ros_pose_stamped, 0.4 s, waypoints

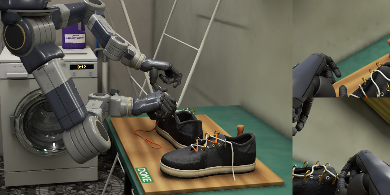R 507 -65 107, 78 -2 -62, 60 -24 76, 0, tips 17 41 107, 19 52 109, 6 45 63, -10 43 56, -22 42 51. L 535 64 158, 39 -24 -89, -91 4 -41, 9, tips 17 -30 107, 17 -65 108, 7 -43 74, -10 -40 66, -21 -39 60. Base. Camera 113 -1385 526, 22 94 -25, 98 -22 3
right_pose: {position: {x: 0.5075, y: -0.0648, z: 0.1075}, orientation: {x: 0.712, y: 0.551, z: 0.339, w: 0.274}}
right_gripper: {position: 0.0000}
right_thumb: {thumb_x: 0.0172, thumb_y: 0.0410, thumb_z: 0.1072}
right_index: {index_x: 0.0190, index_y: 0.0517, index_z: 0.1087}
right_middle: {middle_x: 0.0065, middle_y: 0.0449, middle_z: 0.0628}
right_ring: {ring_x: -0.0101, ring_y: 0.0428, ring_z: 0.0557}
right_little: {little_x: -0.0218, little_y: 0.0419, little_z: 0.0510}
left_pose: {position: {x: 0.5353, y: 0.0644, z: 0.1576}, orientation: {x: -0.653, y: 0.720, z: -0.226, w: 0.064}}
left_gripper: {position: 0.0092}
left_thumb: {thumb_x: 0.0174, thumb_y: -0.0298, thumb_z: 0.1068}
left_index: {index_x: 0.0175, index_y: -0.0645, index_z: 0.1080}
left_middle: {middle_x: 0.0065, middle_y: -0.0434, middle_z: 0.0738}
left_ring: {ring_x: -0.0097, ring_y: -0.0404, ring_z: 0.0658}
left_little: {little_x: -0.0210, little_y: -0.0395, little_z: 0.0595}
base: {forward: 0.0000, left: 0.0000, turn_left: 0.000}

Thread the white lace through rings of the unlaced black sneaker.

right_pose: {position: {x: 0.4950, y: -0.1048, z: 0.1211}, orientation: {x: 0.720, y: 0.553, z: 0.313, w: 0.280}}
right_gripper: {position: 0.0001}
right_thumb: {thumb_x: 0.0182, thumb_y: 0.0500, thumb_z: 0.1016}
right_index: {index_x: 0.0209, index_y: 0.0430, index_z: 0.1031}
right_ring: {ring_x: -0.0102, ring_y: 0.0430, ring_z: 0.0553}
right_little: {little_x: -0.0211, little_y: 0.0411, little_z: 0.0516}
left_pose: {position: {x: 0.5354, y: 0.0642, z: 0.1576}, orientation: {x: -0.653, y: 0.720, z: -0.226, w: 0.064}}
left_thumb: {thumb_x: 0.0176, thumb_y: -0.0295, thumb_z: 0.1071}
left_index: {index_x: 0.0172, index_y: -0.0644, index_z: 0.1079}
left_middle: {middle_x: 0.0065, middle_y: -0.0435, middle_z: 0.0740}
left_ring: {ring_x: -0.0098, ring_y: -0.0404, ring_z: 0.0658}
left_little: {little_x: -0.0215, little_y: -0.0396, little_z: 0.0590}
